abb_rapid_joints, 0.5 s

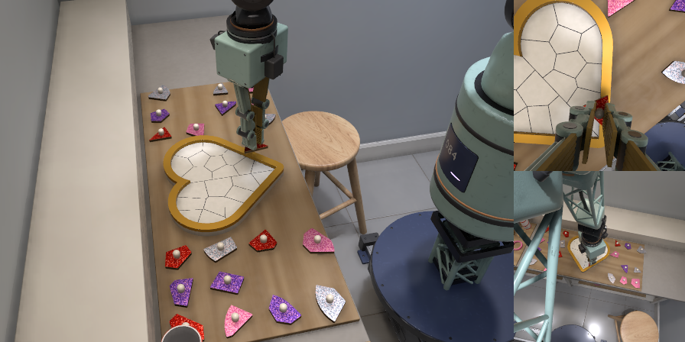R joints 6 31 129 3 19 42, 606 -53 91, 1 1 -100, -77 -64 -1, 12. Torso joints 78. Base. Camera 772 752 783, -15 -70 -70, -98 22 -1
MoveAbsJ [5.7,31.4,129.0,2.5,19.2,42.2], vmax, fine, tool0;
g_MoveTo 11.6;
Set_torso [77.7];
Set_base [0.0,0.0,0.0];

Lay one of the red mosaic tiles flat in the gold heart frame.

MoveAbsJ [2.7,31.8,130.3,0.4,17.8,53.5], vmax, fine, tool0;
g_MoveTo 0.0;
Set_base [0.0,0.2,0.0];
